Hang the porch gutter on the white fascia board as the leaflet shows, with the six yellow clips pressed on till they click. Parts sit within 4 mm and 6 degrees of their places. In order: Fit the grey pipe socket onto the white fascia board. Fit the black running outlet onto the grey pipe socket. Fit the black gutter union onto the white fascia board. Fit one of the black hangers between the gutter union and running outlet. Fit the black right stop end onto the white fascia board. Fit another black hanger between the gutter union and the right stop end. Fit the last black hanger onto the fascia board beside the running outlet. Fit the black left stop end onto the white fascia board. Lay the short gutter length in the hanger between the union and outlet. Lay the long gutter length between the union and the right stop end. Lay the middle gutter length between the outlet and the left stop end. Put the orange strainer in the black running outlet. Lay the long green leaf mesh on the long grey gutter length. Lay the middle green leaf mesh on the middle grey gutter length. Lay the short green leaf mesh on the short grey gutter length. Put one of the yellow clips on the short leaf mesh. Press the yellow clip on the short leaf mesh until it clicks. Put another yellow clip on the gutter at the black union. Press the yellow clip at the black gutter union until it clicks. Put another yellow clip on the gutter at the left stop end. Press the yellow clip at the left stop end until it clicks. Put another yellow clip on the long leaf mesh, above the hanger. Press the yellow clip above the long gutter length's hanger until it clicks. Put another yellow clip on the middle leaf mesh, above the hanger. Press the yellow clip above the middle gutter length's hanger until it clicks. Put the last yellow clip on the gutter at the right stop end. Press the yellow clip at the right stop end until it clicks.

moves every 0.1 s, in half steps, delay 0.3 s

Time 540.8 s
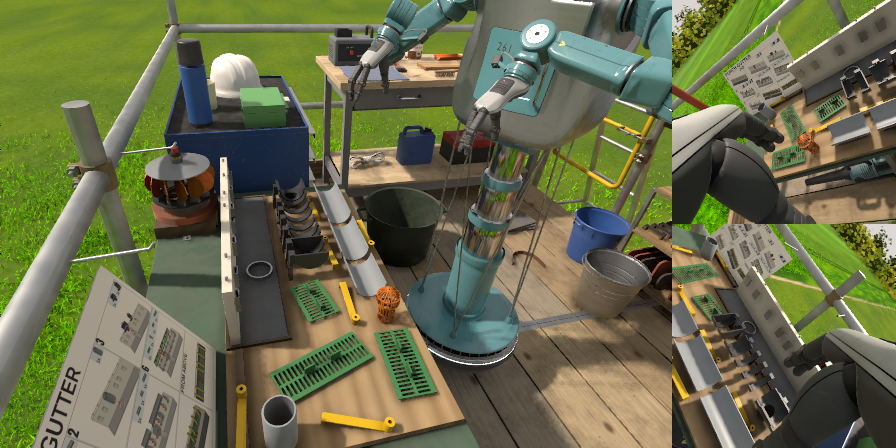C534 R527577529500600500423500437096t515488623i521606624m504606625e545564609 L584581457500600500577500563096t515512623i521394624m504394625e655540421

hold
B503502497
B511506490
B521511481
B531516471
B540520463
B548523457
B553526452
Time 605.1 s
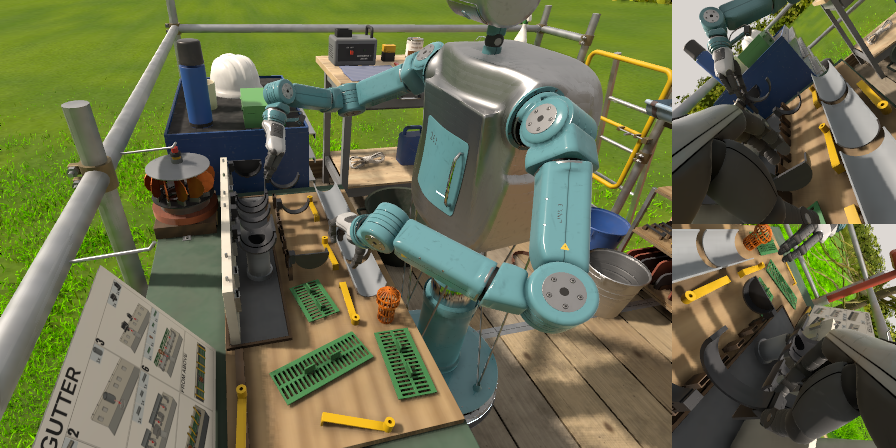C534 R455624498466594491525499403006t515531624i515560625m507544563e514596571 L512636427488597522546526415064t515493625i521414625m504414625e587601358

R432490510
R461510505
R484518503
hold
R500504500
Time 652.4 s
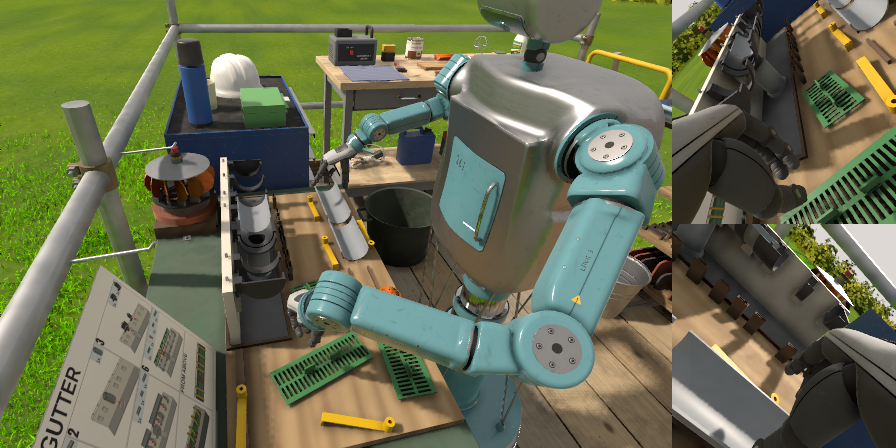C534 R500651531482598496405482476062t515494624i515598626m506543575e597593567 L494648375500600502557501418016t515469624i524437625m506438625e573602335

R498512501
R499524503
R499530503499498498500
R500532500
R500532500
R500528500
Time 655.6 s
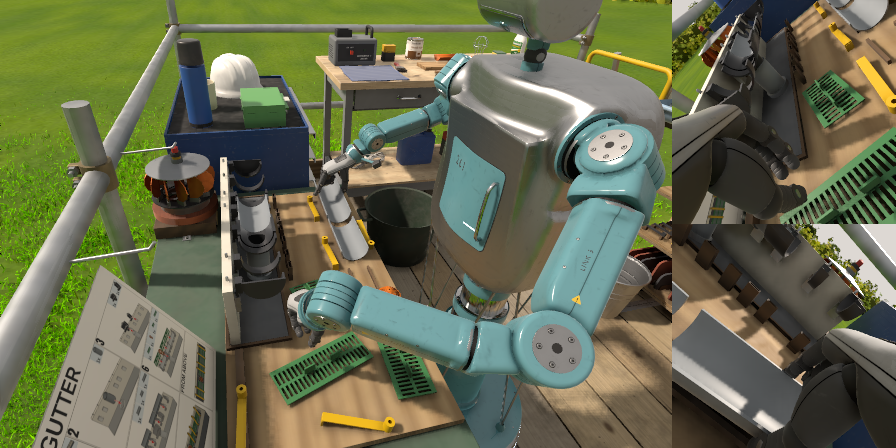C534 R500658531483599496405483475047t515505624i516592627m506543566e596596566 L494648375500600502557501418016t515469624i524437625m506438625e573602335

R425432472
R419436470498500501500e400468514
R417440469
R416444467497500499500
R420448472
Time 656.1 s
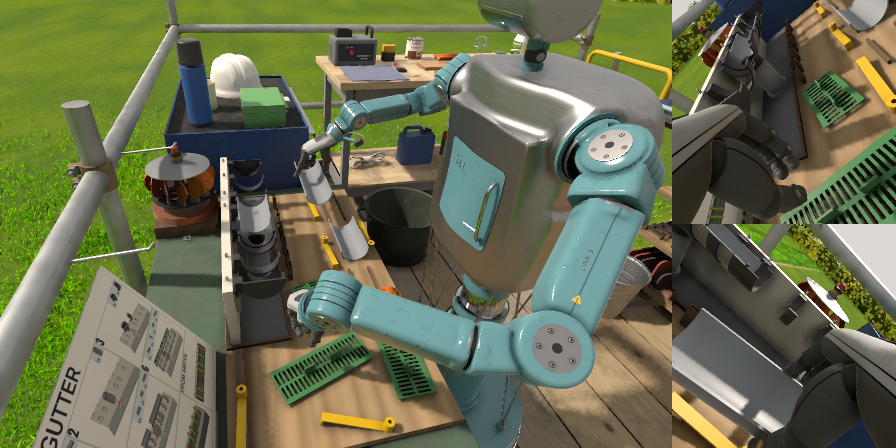C534 R483639525484599495405483476048t514505624i515592627m506544563e579592570 L494648375500600502557501418016t515469624i524437625m506438625e573602335

R428454479e430488482
R435460480e446538466
R429462472496500502500t503522499i500487501m500501500e438560448
R417462466
R413468466
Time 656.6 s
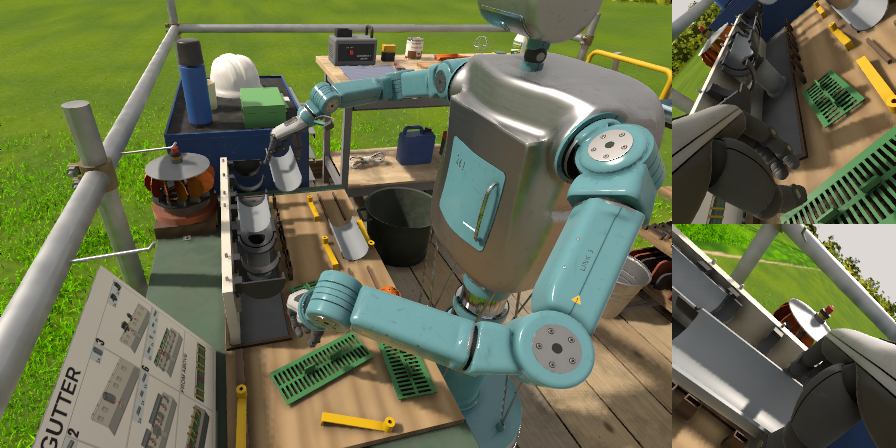C534 R463625518485599494404484476048t514505624i515592627m506544563e554582570 L494647375500600502557501418016t515469624i524437625m506438625e573602335

R421480469499500503500
R446500479
R475518490498500501500
R493520499
hold
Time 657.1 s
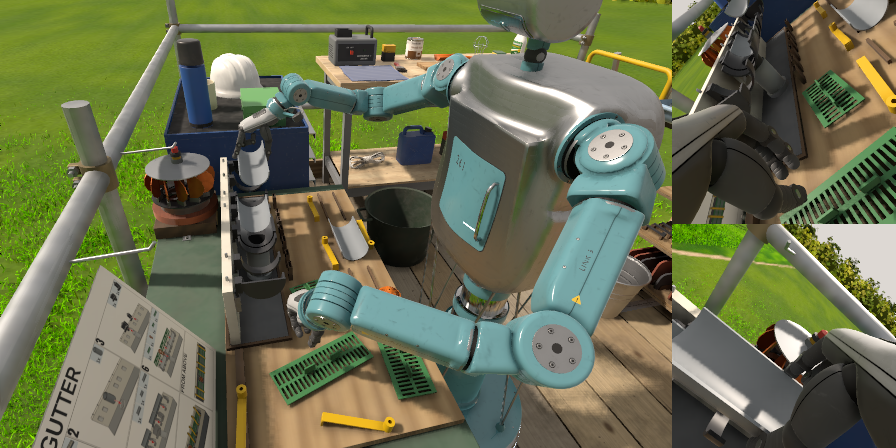C534 R442619510485598492404483476048t516505624i515592627m506545563e536593555 L494648375500600502557501418016t515469624i524437625m506438625e573602335

R500500500
hold
hold
R502500499499500503500t500522499
R503504496495500504500
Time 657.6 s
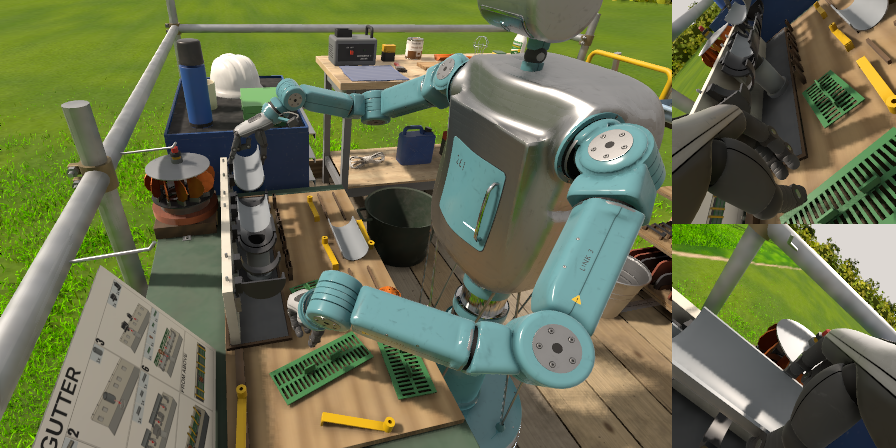C534 R440622509485598491404483476048t516505624i515592627m506545563e534595552 L494648375500600502557501418016t515469624i524437625m506438625e573602335

R503506496494500505500
R501508497
R502512499
R500512500
R500512500
R500512500
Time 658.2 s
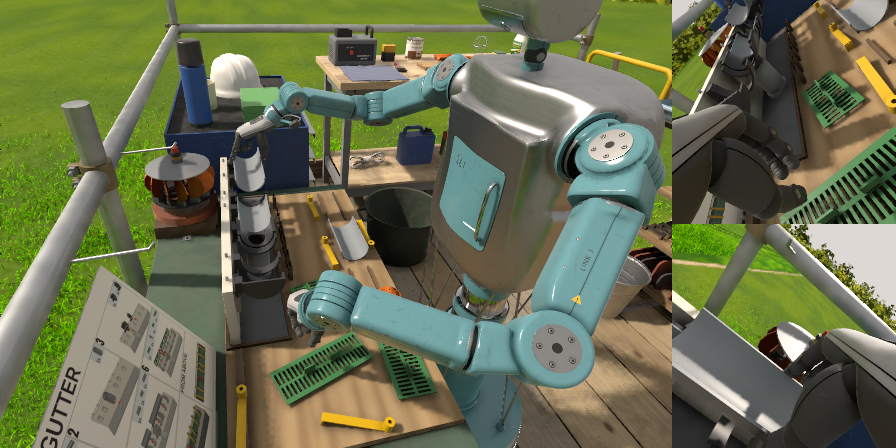C534 R441623509482598489405479477048t515505624i515592627m506545563e536596553 L494648375500600502557501418016t515469624i524437625m506438625e573602335

R501510502
R499510503
R500510504
R499512503
R500510500
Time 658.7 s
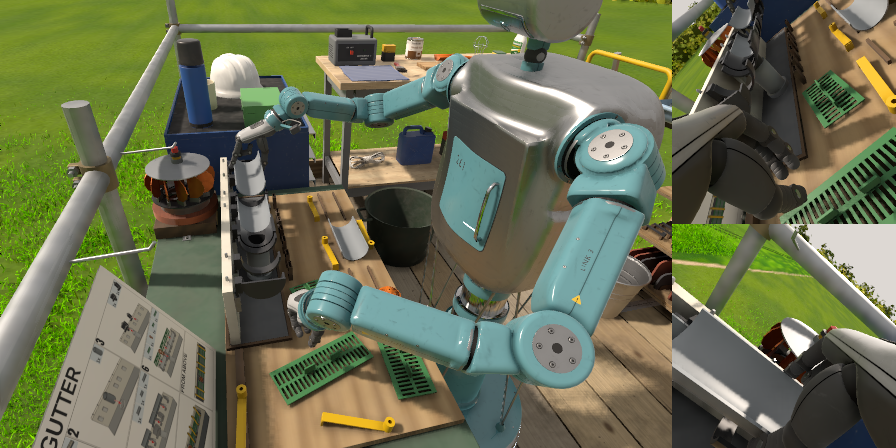C534 R441626509482598488405479477048t515505624i515592627m506545563e536597552 L494648375500600502557501418016t515469624i524437625m506438625e573602335

R500510500
R500510500
R500512500
R500512500
R500512500t502522499i500488501
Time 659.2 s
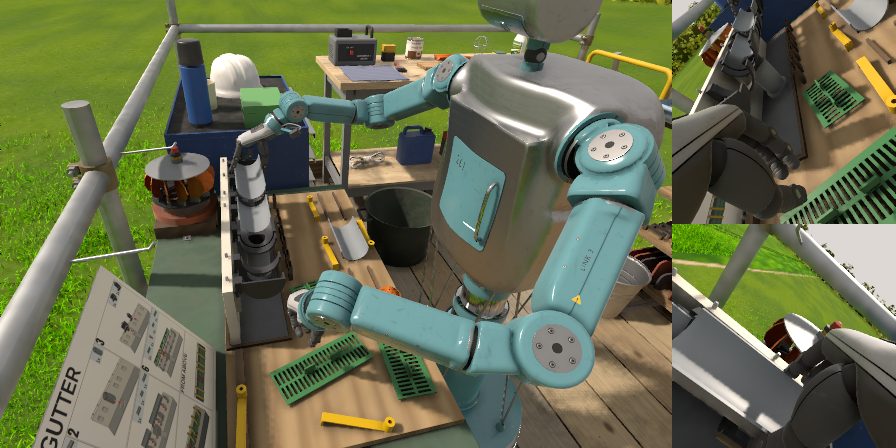C534 R441629509482598488405479477048t515505624i515592627m506545563e537598552 L494648375500600502557501418016t515469624i524437625m506438625e573602335

R500510500
R500510500
R500510500
R500512500
R500512500
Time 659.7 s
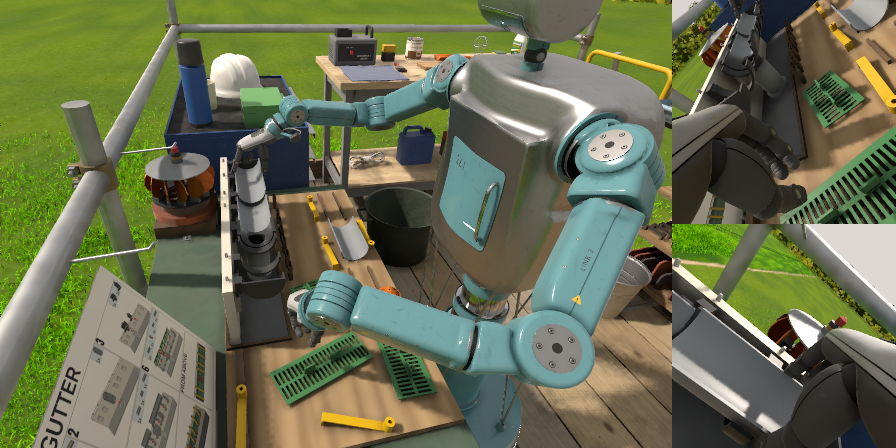C534 R441633509482598489405479477048t515505624i515592627m506545563e537599552 L494648375500600502557501418016t515469624i524437625m506438625e573602335

hold
hold
R500504500t501514500i500493501
Rt500502500i500499500
Rt500499500i500501500
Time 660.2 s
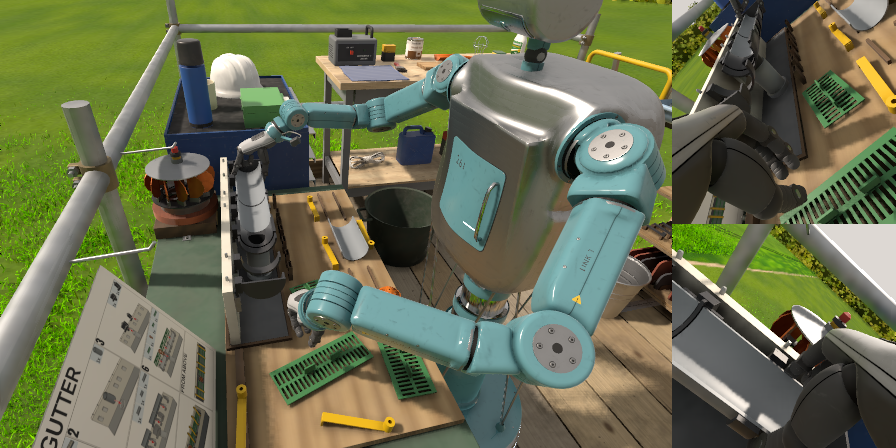C534 R441635509481598488405479477049t515505624i515593627m506545563e538600551 L494648375500600502557501418016t515469624i524437625m506438625e573602335

R502502499
R503502501t500501500
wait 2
R502500499i500498500
R503500501
hold
R502492499i500498500
R502474499
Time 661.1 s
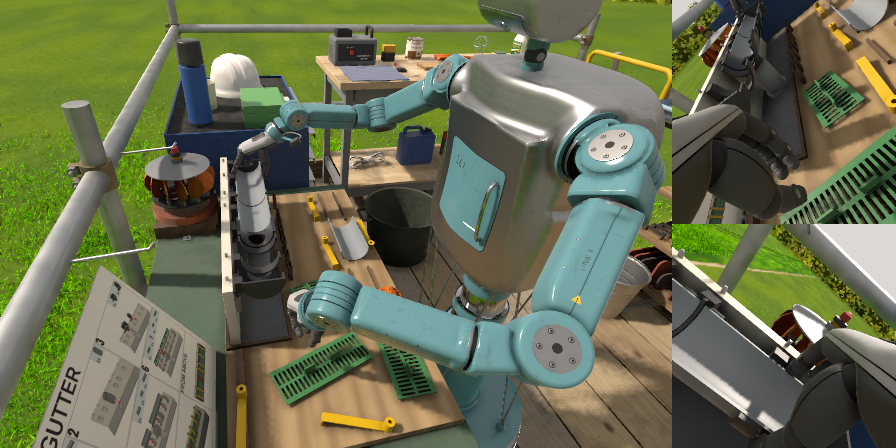C534 R441635509482598488405479477051t515504624i515594627m506545563e538600551 L494648375500600502557501418016t515469624i524437625m506438625e573602335

R512458503i500497500
R540454510499500498500
R570462518498498496500t500499500i500501500m500500501
R590476521496498495500t500494500i500505500m500499505
R595490519496498495500t500493500m500498507
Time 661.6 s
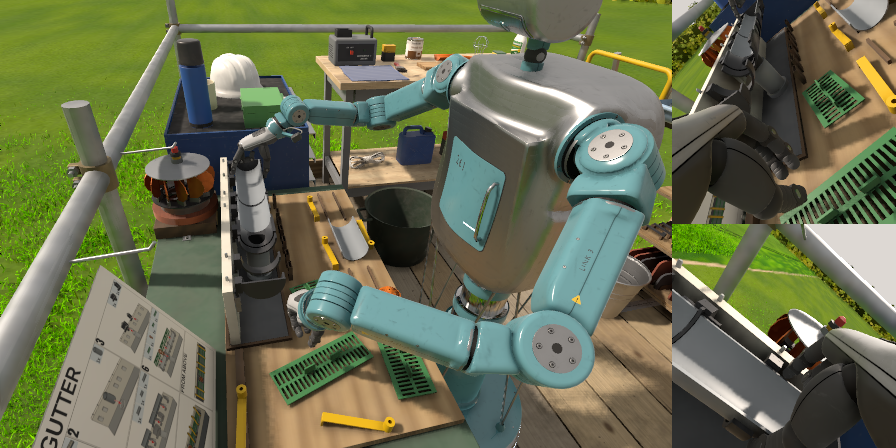C534 R442631510481598488405479477050t515504624i515592627m506545563e538599553 L494648375500600502557501418016t515469624i524437625m506438625e573602335

R589500511496498495500t500495500i500502499m500498508
R575506504496498495500i500500499m500500506
R557510499i500500499m500500504
R538510500498500496500i500503498
R518506500i500504498
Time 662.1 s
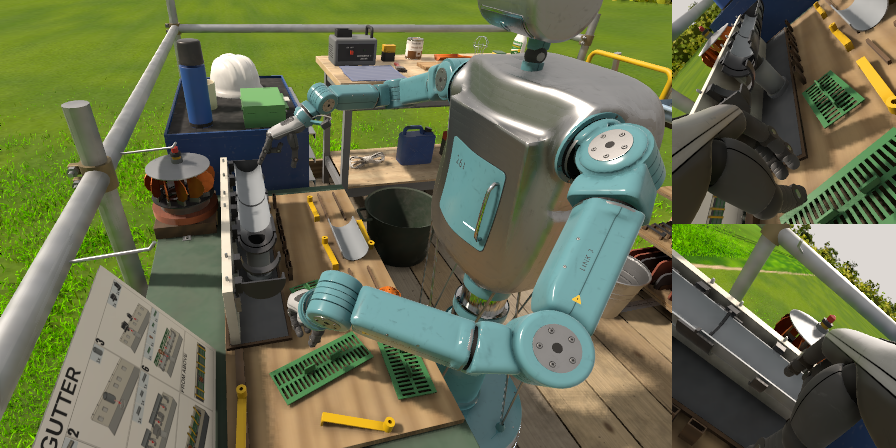C534 R464625514484598486405481476057t515498624i515596627m506543570e554587568 L494648375500600502557501418016t515469624i524437625m506438625e573602335

Ri500504498m500500501
Ri500504498
Ri500504498
Ri500504498
Ri500504498 B500506500
Ri500504498 B500519500
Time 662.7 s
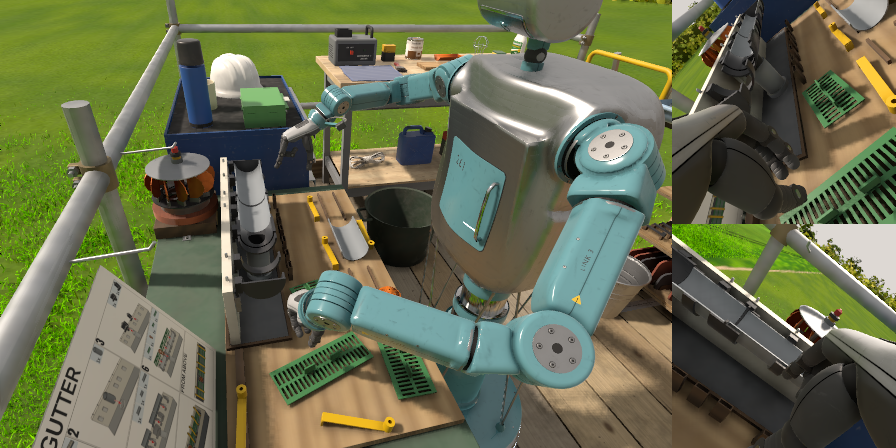C534 R473627514487598484404483476055t515497624i515592627m506543574e561585571 L494648375500600502557501418016t515469624i524437625m506438625e573602335

Ri500504498 B500535500
Ri500504498 B501547501
Ri500505498 B501553501
Ri500505498 B501552500
Ri500505498 B500546500
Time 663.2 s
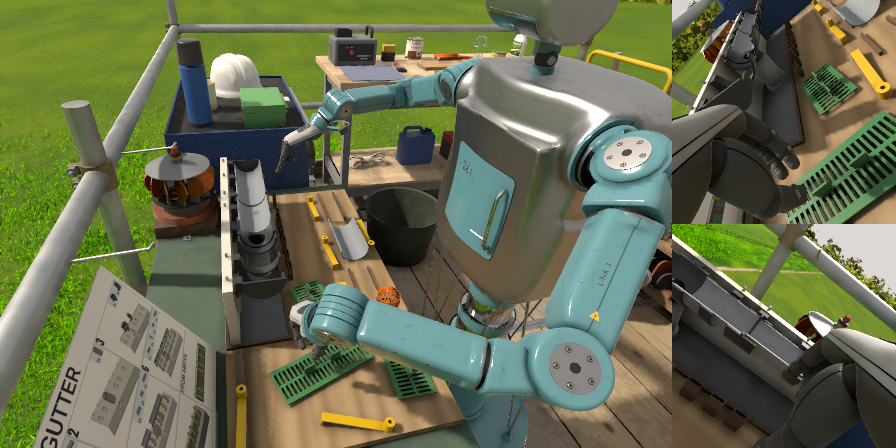C534 R475627504487598484404483476055t515497624i515592627m506543574e563585563 L496647365500600501557501418016t515469624i524437625m506438625e575602327

Ri500504498 B500534500
Ri500504498 B500519500
Ri500504498
Ri500504498
Ri500504498
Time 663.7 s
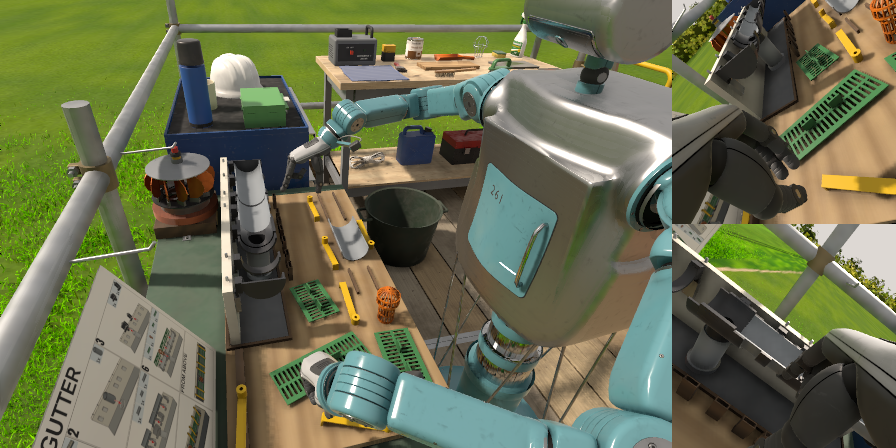C534 R482626479487598484404483476055t515497624i515592627m506543574e569585538 L503648340500600502557502418016t515469624i524437625m506438625e582602302

Ri500504498
Ri500504498
Ri500504498
Ri500504498
Ri500505498
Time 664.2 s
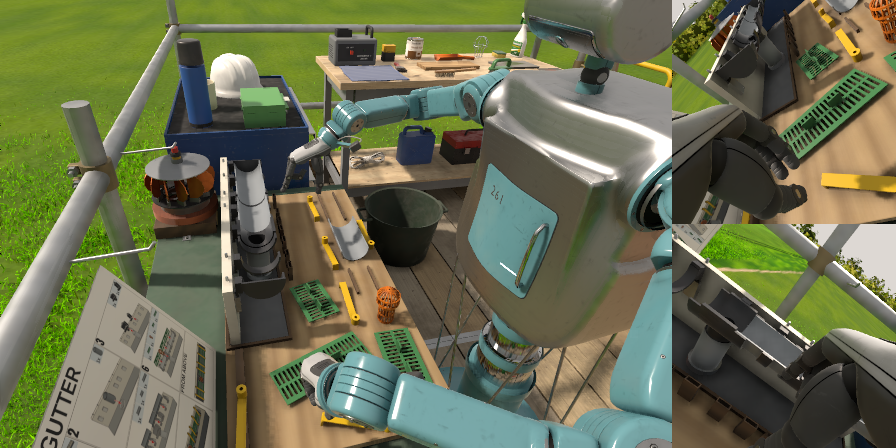C534 R481627479487598484404483476055t515497624i515592627m506543574e570585537 L503648341500600502557501418016t515469624i524437625m506438625e582602301

Ri500505498
Ri500505498
R503502501t500496500i500508498
R521512503
R545526505497500499500
R568540508
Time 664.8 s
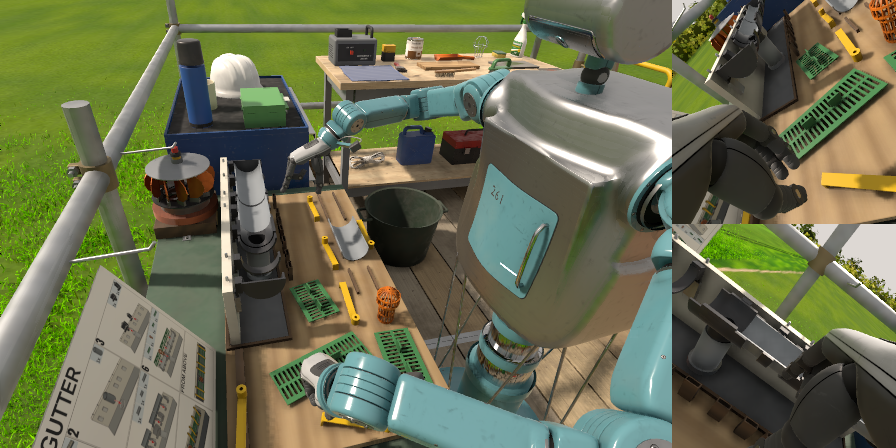C534 R482627479487598484404483476055t515497624i515592627m506543574e570585537 L503648341500600502557501418016t515469624i524437625m506438625e582602301

R580548511497498499500
R586552512495498498500
R584556513
R576556510497500499500
R561552507497498499500
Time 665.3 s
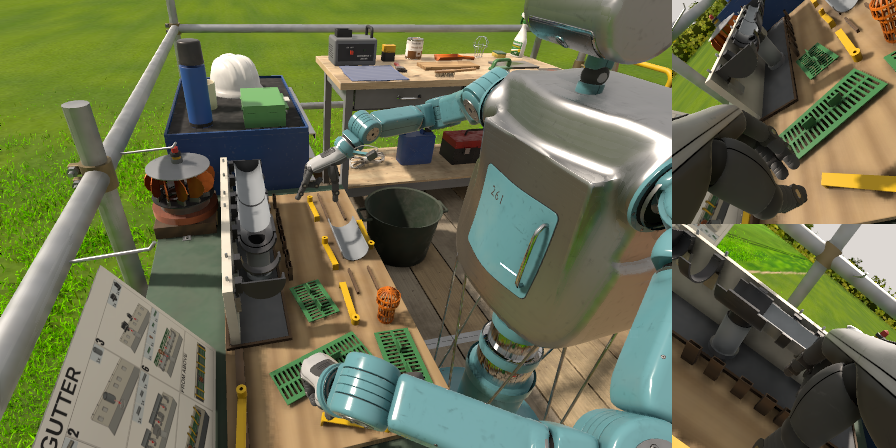C534 R495634481487598482404483476062t515493624i515597626m506543574e584592536 L503648341500600502557501418016t515469624i524437625m506438625e582602301

R537544504
R519536502499500498500
R507522501499500498500
R500508500
hold
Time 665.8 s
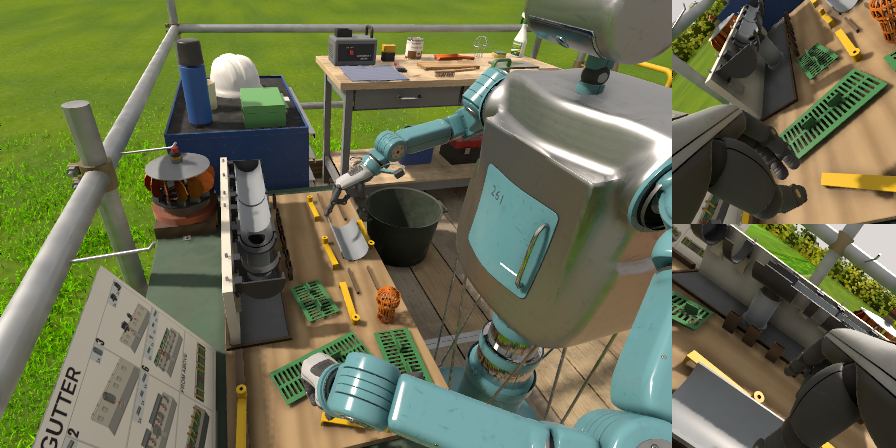C534 R512648483488597479405483475062t515493624i515597626m506543574e605595532 L503648341500600502557501418016t515469624i524437625m506438625e582602301

hold
hold
R501516502
R501532502
R501540502
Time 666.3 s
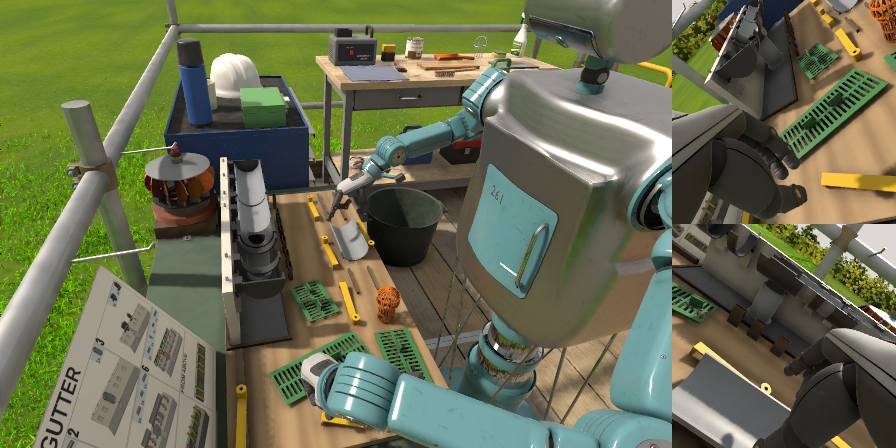C534 R513651483488597479405483475062t515493624i515597626m506543574e605596531 L503648341500600502557501418016t515469624i524437625m506438625e582602301

R500540500501500502500
R500534500
R500526500
R500514500
hold
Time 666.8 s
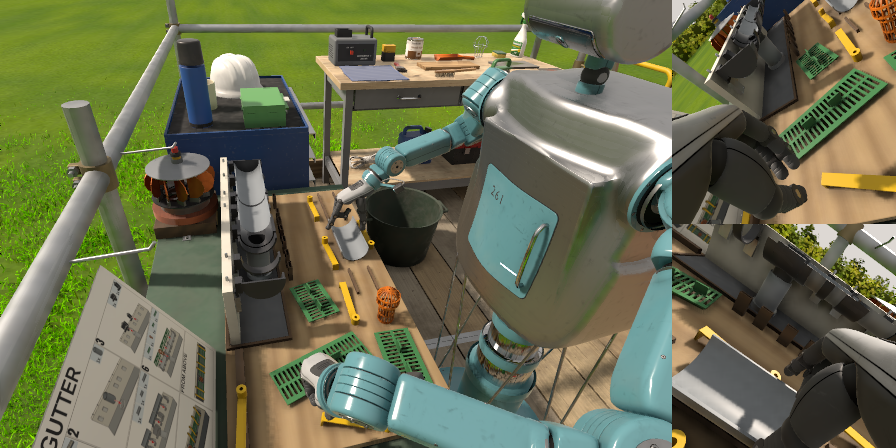C534 R513659483488597479405483475062t515493624i515597626m506543574e605598530 L503648341500600502557501418016t515469624i524437625m506438625e582602301

hold
hold
Rt500503500
R501504502t500505500i500500499
Rt500505500i500500499
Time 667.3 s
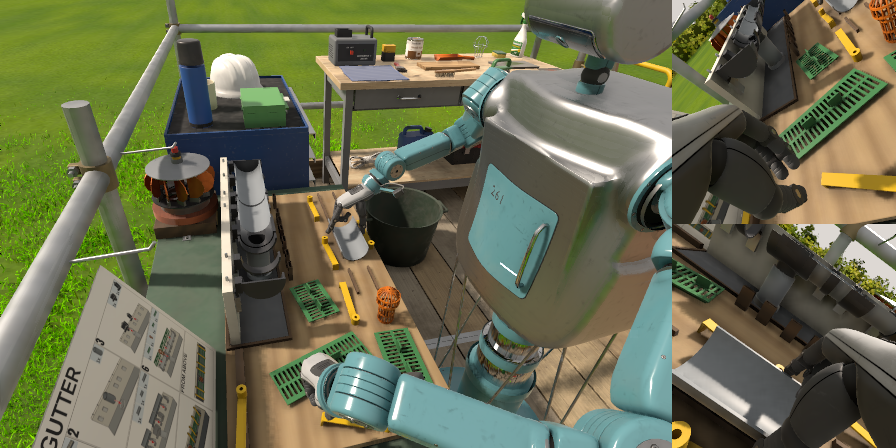C534 R513662483488597479405483475062t515493624i515597626m506543574e605600529 L503648341500600502557501418016t515469624i524437625m506438625e582602301

Rt500505500i500501499
R500504500t500505500i500508498
Rt500505500i500508498
Rt500505500
Rt500505500
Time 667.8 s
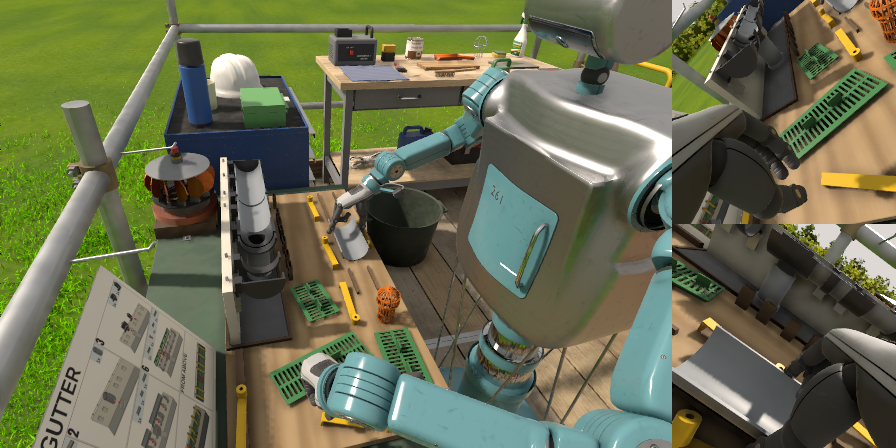C534 R513662483488597479405483475053t515500624i515594627m506543574e605600529 L503648341500600502557501418016t515469624i524437625m506438625e582602301

Rt500501500
Rt500505500i500494501m500500499
Rt500511500i500487503m500500497
Rt501519499i501481503
Rt501517499i501483502m500500497
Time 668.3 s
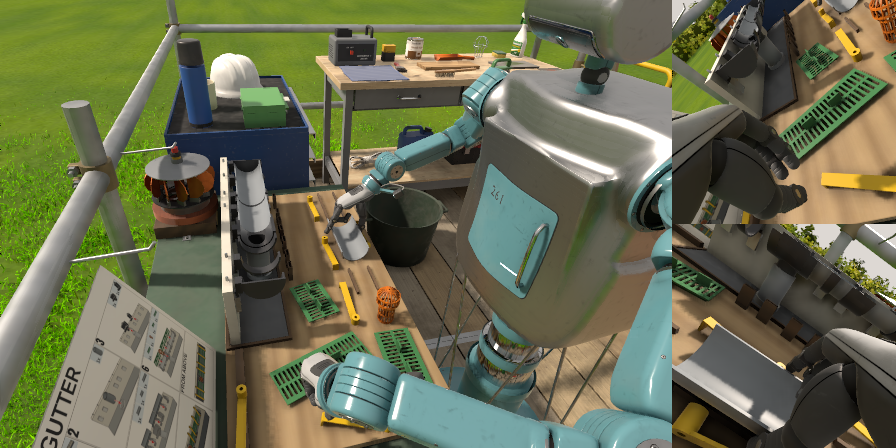C534 R513662483488597479405483475052t515505624i515602625m506543574e605600529 L503648341500600502557501418016t515469624i524437625m506438625e582602301

Rt501519498i501481501m500500497
Rm500500497
R499486498i500483501m500500497
R497464493m500500497
R493442477
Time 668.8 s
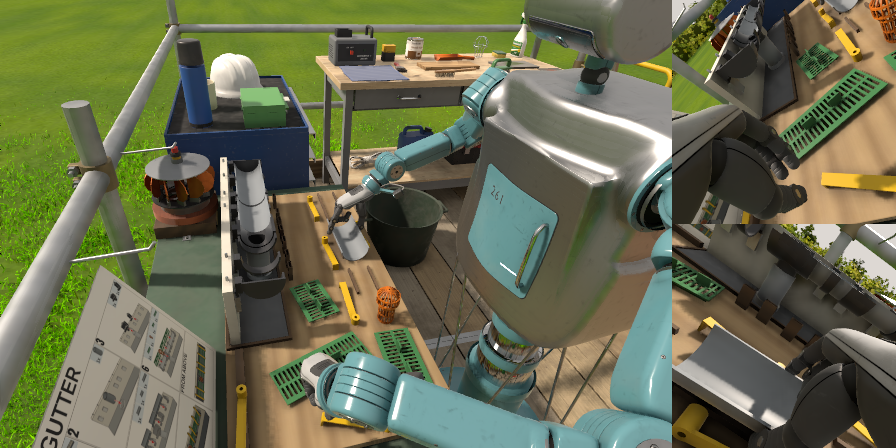C534 R513662483488597479405483475044t515510624i516593627m506543569e605600529 L503648341500600502557501418016t515469624i524437625m506438625e582602301

R488428451m500500497
R478426431497500499500
R469428422
R462434421m500501498
R456438421498500501500
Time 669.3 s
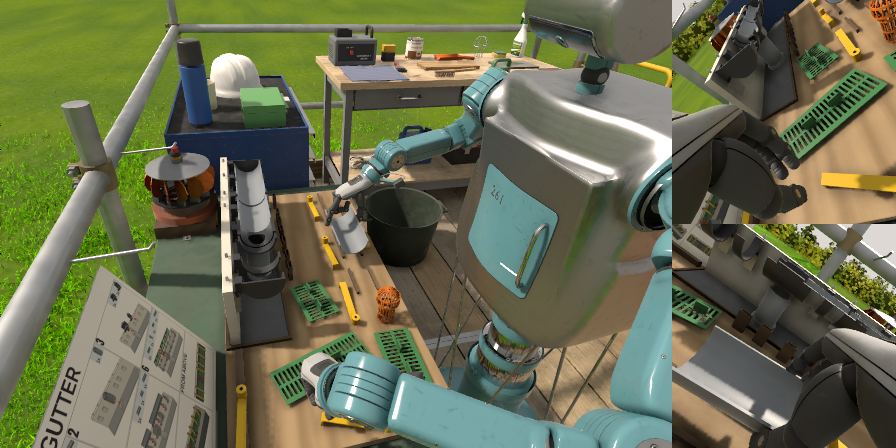C534 R511650476488597479405483475043t515510624i515594627m506543565e604601529 L503648341500600502557501418016t515469624i524437625m506438625e582602301

R448444423
R442446424
R437450424497500499500
R434454425
R430456427
